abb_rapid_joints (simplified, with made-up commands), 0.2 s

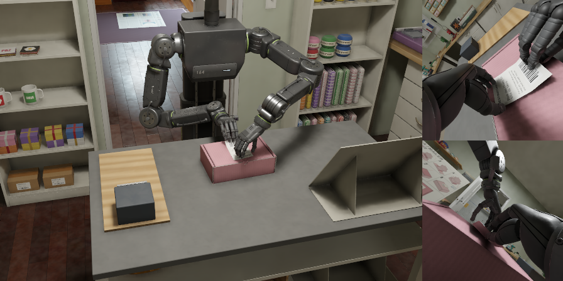R joints 8 18 -59 120 116 62 -110, 457 2 96, 81 6 -58, 58 4 81, 0, tips 13 35 104, 18 44 105, 4 43 104, -10 40 101, -23 42 92. L joints 79 29 -87 84 99 -53 -32, 548 18 97, 0 0 -100, -18 98 0, 44, tips 13 -11 104, 18 -67 105, 4 -67 105, -11 -68 102, -23 -70 92. Torso joints 752. Base. Camera 1842 -432 975, -83 20 -52, 23 97 1
T_ROB_R: MoveAbsJ [8.4,17.7,-59.2,120.0,115.5,62.0,-109.8], v10, fine, tool0;
T_ROB_R: g_MoveTo 0.0;
T_ROB_R: Set_thumb [12.7,34.8,104.5];
T_ROB_R: Set_index [17.7,44.5,104.9];
T_ROB_R: Set_middle [3.5,42.9,104.4];
T_ROB_R: Set_ring [-10.3,40.0,101.5];
T_ROB_R: Set_little [-23.0,41.7,91.8];
T_ROB_L: MoveAbsJ [78.9,29.3,-87.2,83.7,98.8,-53.3,-31.7], v10, fine, tool0;
T_ROB_L: g_MoveTo 43.9;
T_ROB_L: Set_thumb [12.7,-10.9,104.2];
T_ROB_L: Set_index [18.0,-67.5,105.5];
T_ROB_L: Set_middle [3.5,-67.3,105.2];
T_ROB_L: Set_ring [-10.7,-68.1,102.3];
T_ROB_L: Set_little [-23.3,-69.7,91.7];
Set_torso [751.6];
Set_base [0.0,0.0,0.0];

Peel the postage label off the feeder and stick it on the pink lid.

T_ROB_R: MoveAbsJ [8.4,17.7,-59.2,120.0,115.7,61.9,-109.9], v10, fine, tool0;
T_ROB_R: g_MoveTo 0.3;
T_ROB_R: Set_thumb [12.5,46.2,100.2];
T_ROB_R: Set_index [17.0,36.7,101.8];
T_ROB_R: Set_middle [3.3,39.4,102.7];
T_ROB_R: Set_ring [-10.0,38.6,100.9];
T_ROB_R: Set_little [-23.0,41.9,91.8];
T_ROB_L: MoveAbsJ [77.5,29.5,-87.6,84.4,97.7,-52.0,-31.5], v80, fine, tool0;
T_ROB_L: g_MoveTo 44.0;
T_ROB_L: Set_thumb [13.3,-10.3,104.4];
T_ROB_L: Set_index [17.6,-67.3,104.8];
T_ROB_L: Set_ring [-10.7,-67.5,102.3];
T_ROB_L: Set_little [-23.2,-69.2,91.6];
Set_base [0.0,-0.2,0.0];
